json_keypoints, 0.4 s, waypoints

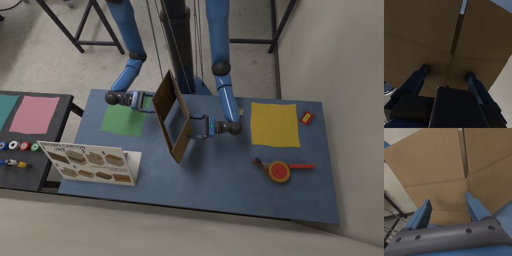R 432 -91 209, 8 98 -18, 99 -10 -8, 78. L 563 83 199, -4 -100 2, 100 -4 -2, 94. Base. Camera 887 146 1067, -34 -6 -94, 0 100 -6
{"right": {"points": [422.8, -208.4, 231.1, 383.6, -86.1, 213.2, 481.1, -95.6, 205.3]}, "left": {"points": [567.6, 202.9, 196.4, 619.5, 80.6, 197.6, 505.6, 85.5, 199.6]}, "base": [0.0, 0.0, 0.000]}

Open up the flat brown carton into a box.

{"right": {"points": [424.6, -206.1, 230.9, 384.2, -84.1, 212.7, 482.2, -92.8, 204.7]}, "left": {"points": [567.5, 200.7, 196.1, 619.2, 78.4, 197.5, 505.3, 83.4, 199.6]}, "base": [-1.0, 6.7, -0.009]}
